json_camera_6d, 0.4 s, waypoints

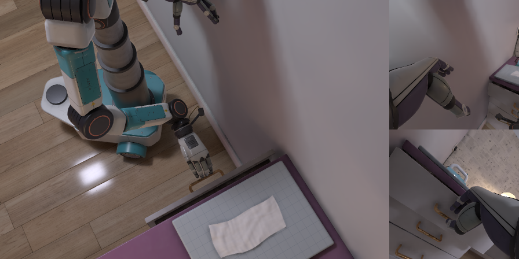R 40 130 1477, 28 75 60, 39 48 -79, 22, tips 15 29 122, 21 66 123, 4 66 123, -12 67 120, -28 69 108. L 8 -307 1303, 33 77 54, -94 21 26, 93, tips 15 10 122, 21 -103 119, 4 -105 123, -13 -106 119, -28 -102 98. Camera 2108, 0 -33 -95
{"right": {"position": [0.040, 0.130, 1.477], "rotation": [0.876, -0.456, 0.157, 0.390, 0.478, -0.787], "gripper": 0.022, "thumb": [0.015, 0.029, 0.122], "index": [0.021, 0.066, 0.123], "middle": [0.004, 0.066, 0.123], "ring": [-0.012, 0.067, 0.120], "little": [-0.028, 0.069, 0.108]}, "left": {"position": [0.008, -0.307, 1.303], "rotation": [-0.088, 0.597, -0.797, -0.940, 0.215, 0.265], "gripper": 0.093, "thumb": [0.015, 0.010, 0.122], "index": [0.021, -0.103, 0.119], "middle": [0.004, -0.105, 0.123], "ring": [-0.013, -0.106, 0.119], "little": [-0.028, -0.102, 0.098]}}

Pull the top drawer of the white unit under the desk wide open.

{"right": {"position": [0.055, 0.149, 1.497], "rotation": [0.876, -0.456, 0.157, 0.390, 0.478, -0.787], "gripper": 0.022, "thumb": [0.015, 0.030, 0.122], "index": [0.021, 0.066, 0.123], "middle": [0.004, 0.067, 0.123], "ring": [-0.012, 0.065, 0.120], "little": [-0.028, 0.069, 0.108]}, "left": {"position": [0.008, -0.307, 1.304], "rotation": [-0.089, 0.597, -0.797, -0.940, 0.215, 0.265], "gripper": 0.093, "thumb": [0.015, 0.010, 0.122], "index": [0.021, -0.103, 0.119], "middle": [0.004, -0.105, 0.123], "ring": [-0.013, -0.106, 0.119], "little": [-0.028, -0.102, 0.098]}}
